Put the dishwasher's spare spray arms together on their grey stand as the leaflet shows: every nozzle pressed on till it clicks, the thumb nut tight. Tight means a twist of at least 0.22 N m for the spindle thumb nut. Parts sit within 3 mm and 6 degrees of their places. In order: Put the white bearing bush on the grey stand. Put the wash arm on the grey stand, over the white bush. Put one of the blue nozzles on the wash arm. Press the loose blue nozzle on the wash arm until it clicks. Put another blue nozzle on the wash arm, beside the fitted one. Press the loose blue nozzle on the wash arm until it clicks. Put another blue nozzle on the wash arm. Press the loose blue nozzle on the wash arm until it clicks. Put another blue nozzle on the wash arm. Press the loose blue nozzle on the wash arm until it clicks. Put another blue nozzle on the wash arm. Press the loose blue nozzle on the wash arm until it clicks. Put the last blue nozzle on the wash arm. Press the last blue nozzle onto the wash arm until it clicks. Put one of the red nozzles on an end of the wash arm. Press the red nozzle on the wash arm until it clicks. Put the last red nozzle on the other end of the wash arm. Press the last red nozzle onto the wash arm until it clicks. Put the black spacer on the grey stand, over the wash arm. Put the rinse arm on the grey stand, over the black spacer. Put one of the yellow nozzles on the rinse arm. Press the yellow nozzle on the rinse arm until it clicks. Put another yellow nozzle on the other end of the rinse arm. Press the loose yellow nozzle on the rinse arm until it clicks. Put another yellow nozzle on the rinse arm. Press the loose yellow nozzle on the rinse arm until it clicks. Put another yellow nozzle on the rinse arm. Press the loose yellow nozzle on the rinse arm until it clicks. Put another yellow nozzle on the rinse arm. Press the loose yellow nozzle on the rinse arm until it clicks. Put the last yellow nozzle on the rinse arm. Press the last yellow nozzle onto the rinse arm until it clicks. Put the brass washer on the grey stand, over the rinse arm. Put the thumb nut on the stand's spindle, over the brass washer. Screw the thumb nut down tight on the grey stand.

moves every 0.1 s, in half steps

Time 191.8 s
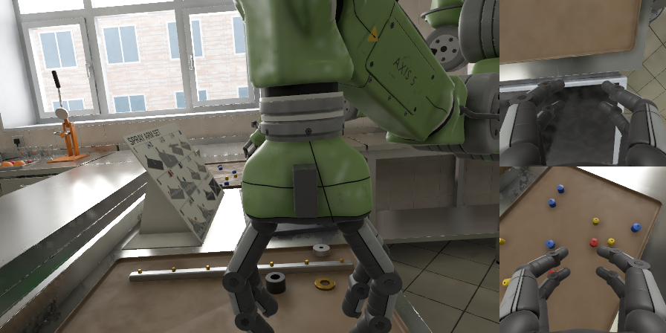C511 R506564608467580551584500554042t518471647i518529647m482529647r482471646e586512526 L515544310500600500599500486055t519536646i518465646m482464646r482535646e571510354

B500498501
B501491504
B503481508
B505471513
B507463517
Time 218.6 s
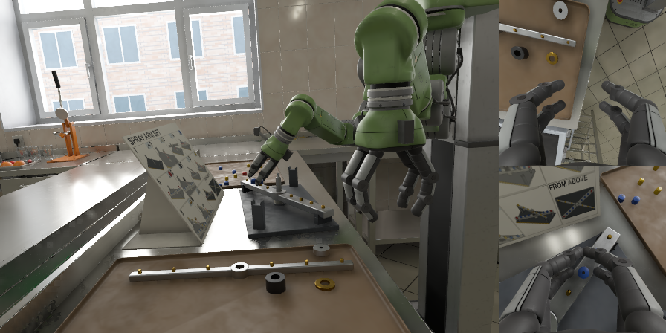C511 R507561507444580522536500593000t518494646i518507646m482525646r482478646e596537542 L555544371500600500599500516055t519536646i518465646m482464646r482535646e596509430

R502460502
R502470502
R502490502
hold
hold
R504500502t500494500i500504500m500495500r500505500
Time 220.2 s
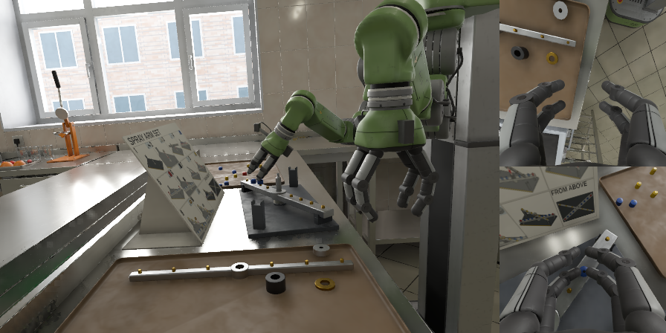C511 R507559507443579522536500593006t518489647i518511646m482513647r482489646e596536542 L556544371500600500599500516055t519536646i518465646m482464646r482535646e596509430

R502516502
R502518502
R502518500m500497499
R502518500m500495499
R502522500
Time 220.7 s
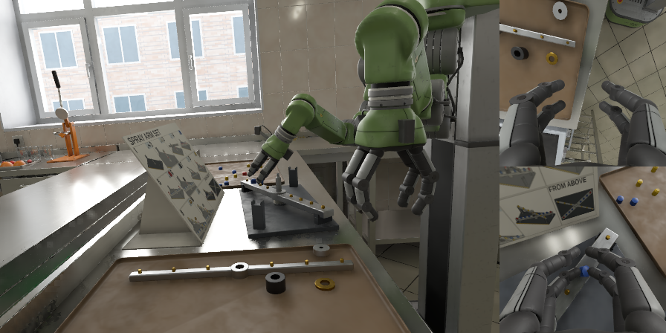C511 R507561507443579522536500593007t518489646i518512647m482516647r482489646e596537542 L556544371500600500599500515055t519536646i518465646m482464646r482535646e596509430

R502522500m500493499r500499500
hold
Rm500492499
Rm500491499r500500501
Rt500499500i500501500r500499501
R502508500
R502496500m500490499
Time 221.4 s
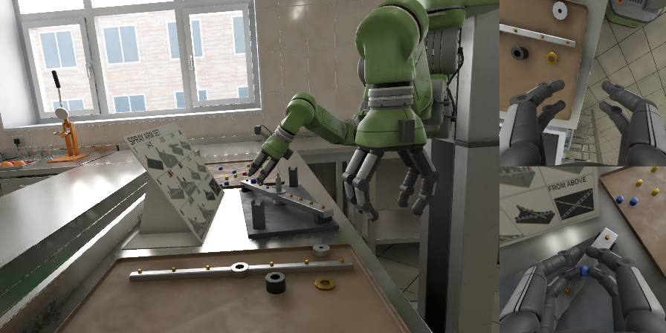C511 R507561507443579522536500593008t518488646i518512647m482514647r482488647e596537542 L556544371500600500599500516055t519536646i518465646m482464646r482535646e596509430

R502488500
R502482500m500490498
R502486500
Rm500493497
Rm500496498
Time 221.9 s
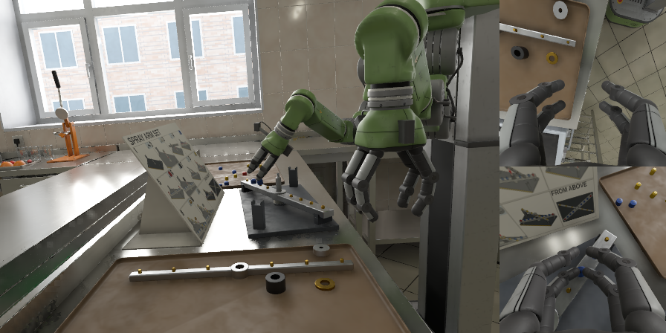C511 R507558507444580522536500593009t518488646i518512647m482506646r482487647e596535542 L556544371500600500599500516055t519536646i518465646m482464646r482535646e596509430

R502502502m500501499r500501499
R502508502m500503500
R502514502m500504500r500502499
R502518502m500505501
R502520504m500505501r500503499
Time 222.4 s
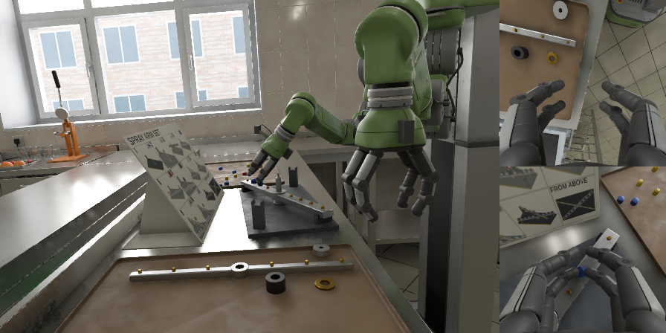C511 R507560506443579522536500593009t518488646i518512647m482510646r482485647e596536542 L556544371500600500599500516055t519536646i518465646m482464646r482535646e596509430

R502522504m500504501r500504499
R502526504r500504499
Rm500502501r500504500
hold
Rr500504501
hold
Rr500504501
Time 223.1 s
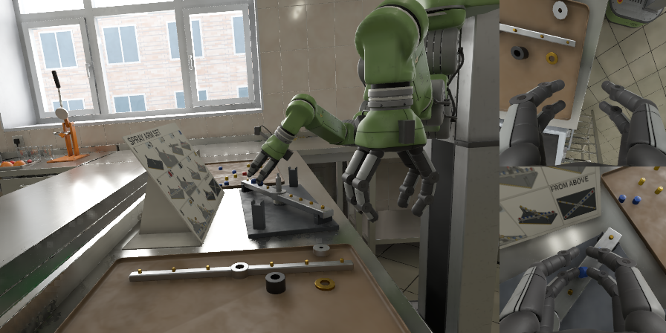C511 R507561506443579521537502593009t518488646i518512647m482513646r482487646e596537542 L556544371500600500599500515055t519536646i518465646m482464646r482535646e596509430

R505510508m500500502
R503498508
R502490506m500499501r500505500
R502488506
R502494504m500499499
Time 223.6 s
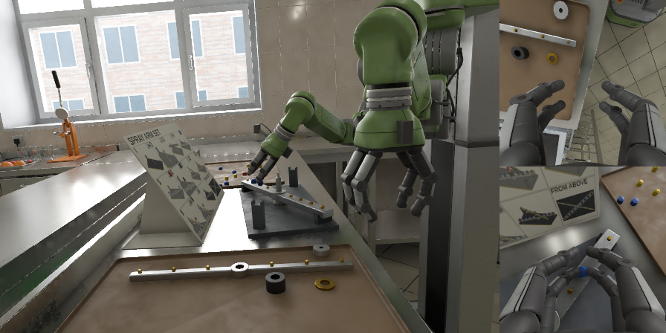C511 R507559506444580522537500593009t518488646i518512647m482513648r482488648e596536542 L555545371500600500599500516055t519536646i518465646m482464646r482535646e596509430

R504506504
R504514504r500504498
R502520504
R502526504
R502530506
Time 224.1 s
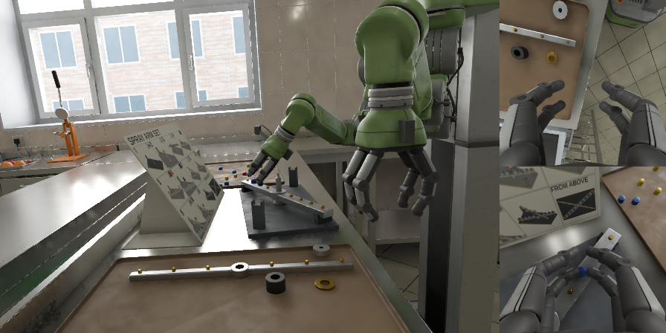C511 R507561506443579521537501593009t518488646i518512647m482513647r482487646e596537542 L556544371500600500599500516055t519536646i518465646m482464646r482535646e596509430

R505530508
Rr500505499
R503528508m500498500
hold
R503524508t500496500i500503500m500502500r500502500
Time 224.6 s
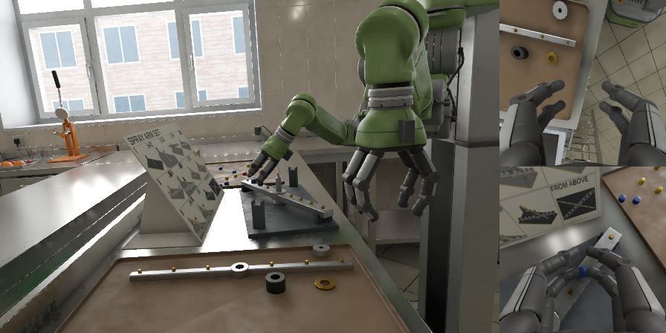C511 R507561506442579521536502593009t518488646i518512647m482513647r482487646e596537542 L556544371500600500599500515055t519536646i518465646m482464646r482535646e596509430

R503508508t500492500i500508500m500507499r500496500
R502490506i500507500m500508499r500495500
R500478506m500507500r500495500
R502472504m500503501r500496501
R504478502m500500501
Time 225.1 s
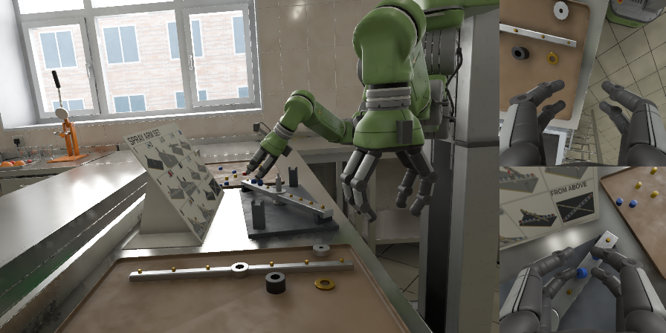C511 R507558507444580522536500593023t518480646i518519647m482521646r482481646e596535542 L555544371500600500599500515055t519536646i518465646m482464646r482535646e596509430

R504486500
hold
R500498502
hold
hold
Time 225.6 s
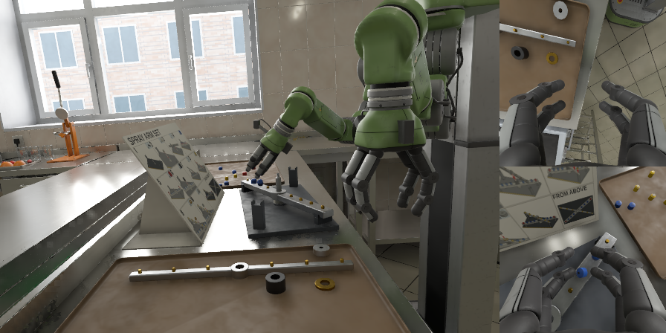C511 R507556507444580522536500593024t518480646i518520647m482520647r482480647e595534541 L555544371500600500599500516055t519536646i518465646m482464646r482535646e596509430

R506498506t500502500i500498500m500498500r500502500
R508496507t500505499i500492498m500492498r500508498
R509498509t500501500i500499500m500498500r500502500
R507504512t500506498i500491497m500491497r500509497
R505510510t500499501i500503501m500503501r500497501
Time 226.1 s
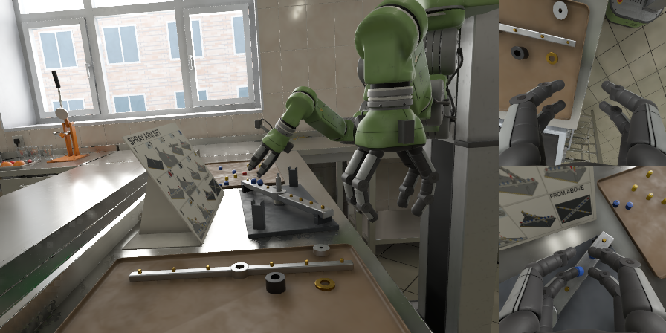C511 R508556508443579522536500593016t518483646i518515646m482515646r482485646e596535543 L556544371500600500599500516055t519536646i518465646m482464646r482535646e596509430

R502512504
R502510504
R502506506
R503504508
R503502510
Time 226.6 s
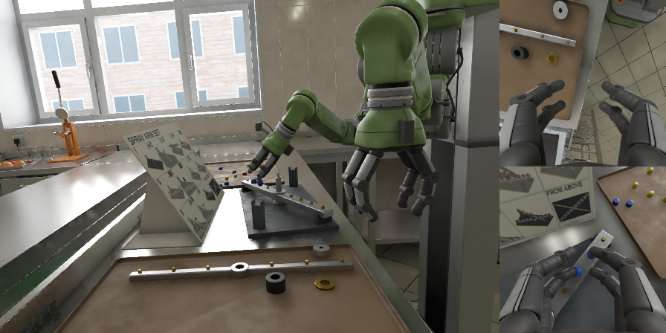C511 R508558509443579522536500593019t518482647i518518647m482518647r482480647e597536544 L556544371500600500599500516055t519536646i518465646m482464646r482535646e596509430

R503504510
R503506508r500503500
R504508506r500504499
R504510504r500505499
R504504504r500506499
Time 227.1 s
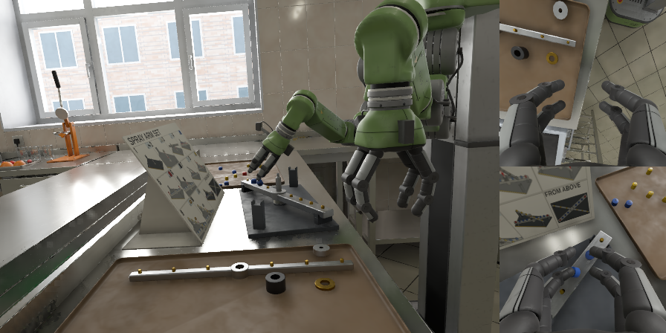C511 R508558510443579522537501593020t518482647i518518647m482518647r482478647e597537544 L556544371500600500599500516055t519536646i518465646m482464646r482535646e596509430

R504496506r500507499
R502490502r500507499
R500486496r500507499
R495486486r500504499
R495492480r500499500
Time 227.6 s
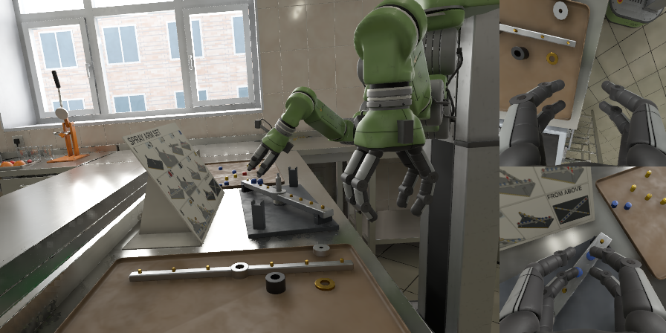C511 R507556509443579522536500593020t518482647i518518647m482518647r482486646e596535543 L555544371500600500599500515055t519536646i518465646m482464646r482535646e596509430

R497498486r500497500
Rr500496501
R502498502
hold
Rt500503500i500497500m500497500r500503500
